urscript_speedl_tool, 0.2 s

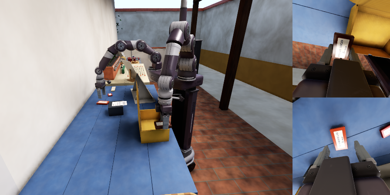R -402 485 1217, -1 100 0, 12 0 99, 81. L 88 426 658, 0 100 1, -11 -1 99, 53. Base. Camera 1344, -1 39 92, 100 1 0

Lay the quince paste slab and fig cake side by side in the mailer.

speedl(in_tool([0.002, -0.025, 0.156, 0.00, 0.00, 0.00]), a=5) # right
rq_move(33) # right
speedl(in_tool([-0.001, 0.001, 0.000, 0.00, 0.00, 0.00]), a=5) # left
rq_move(122) # left
set_base([0.000, 0.000, 0.00])
